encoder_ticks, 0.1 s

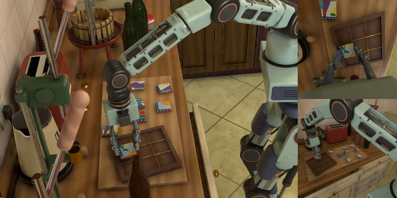R joints -42 57 -16 62 15 63 96, 559 362 76, 0 -1 -100, -93 -36 0, 51. Torso joints 422. Base. Camera 324 1401 1100, 11 -78 -62, -99 -8 -7
1565,2693,1869,2758,2213,2763,3136,51,422,0,0,2048

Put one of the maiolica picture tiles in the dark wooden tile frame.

1565,2694,1869,2759,2213,2761,3136,44,422,0,0,2048
